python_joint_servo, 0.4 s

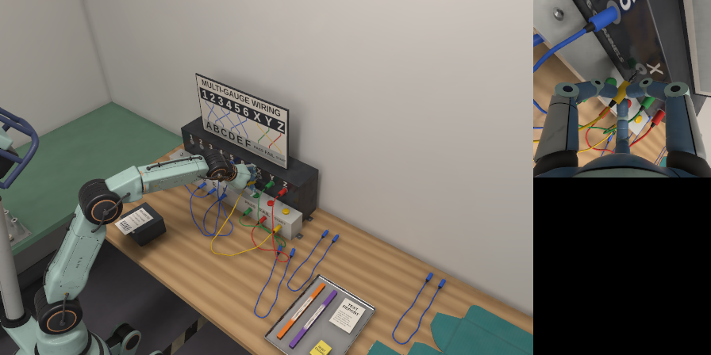R joints 20 16 70 24 43 31, 690 -164 156, 65 0 -76, 38 -87 33, 14, tips 0 -16 132, 13 7 132, -12 8 132. Torso joints 19. Base. Camera -168 -976 1186, 58 50 -65, 64 -77 -3
arm.servo_j([0.345, 0.282, 1.223, 0.411, 0.756, 0.534])
arm.gripper.move(0.014)
arm.move_thumb(0.000, -0.016, 0.132)
arm.move_index(0.013, 0.007, 0.132)
arm.move_middle(-0.012, 0.008, 0.132)
torso.move(0.019)
base.move(0.000, 0.000, 0.000)

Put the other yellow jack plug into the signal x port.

arm.servo_j([0.338, 0.308, 1.178, 0.397, 0.770, 0.553])
arm.gripper.move(0.000)
arm.move_thumb(0.000, -0.007, 0.125)
arm.move_index(0.014, 0.007, 0.132)
arm.move_middle(-0.005, -0.002, 0.124)
